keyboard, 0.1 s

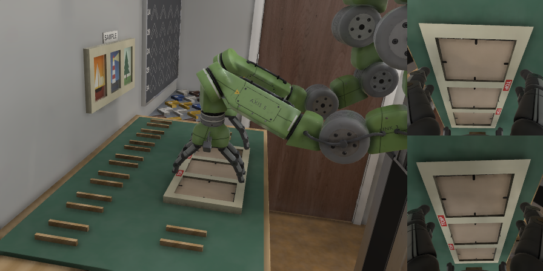R 81 421 1065, -2 99 -14, 99 0 -17, 126, tips 19 -87 138, 18 87 139, -18 86 139, -18 -87 138. L 43 421 852, 2 99 13, -99 0 17, 126, tips 18 87 138, 18 -87 139, -18 -87 138, -18 87 139. Base. Camera 489, 2 35 94, 100 -7 0

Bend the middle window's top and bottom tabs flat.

R> s1 L> r1 s1
